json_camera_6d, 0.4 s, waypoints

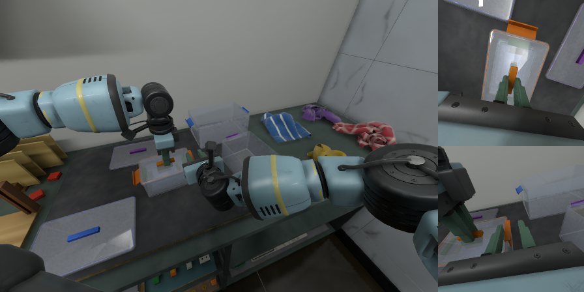R -85 31 552, -41 -36 83, 90 -27 33, 31. L -175 47 532, -9 78 62, -41 -59 69, 12. Base. Camera 486, 0 -76 -64
{"right": {"position": [-0.085, 0.031, 0.552], "rotation": [-0.101, -0.892, -0.440, 0.904, -0.267, 0.333], "gripper": 0.031}, "left": {"position": [-0.175, 0.047, 0.532], "rotation": [-0.907, 0.191, -0.375, -0.411, -0.593, 0.693], "gripper": 0.012}, "base": [0.000, 0.000, 0.000]}

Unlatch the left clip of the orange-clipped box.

{"right": {"position": [-0.059, 0.024, 0.563], "rotation": [-0.107, -0.894, -0.436, 0.911, -0.264, 0.316], "gripper": 0.030}, "left": {"position": [-0.178, 0.052, 0.535], "rotation": [-0.906, 0.195, -0.375, -0.414, -0.592, 0.692], "gripper": 0.000}, "base": [0.000, 0.000, 0.000]}
